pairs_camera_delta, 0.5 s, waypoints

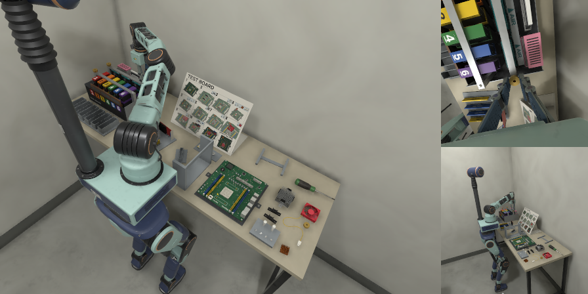R -421 -370 1398, -11 67 73, 51 -60 62, 25. Base. Camera 1009, 11 -67 -73

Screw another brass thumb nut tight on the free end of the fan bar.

position x=+1 y=+0 z=+1 rotation rx=-6.9 ry=+43.9 rz=+47.6 grip=-8 | base forward=+0 left=+0 turn_left=+0.0
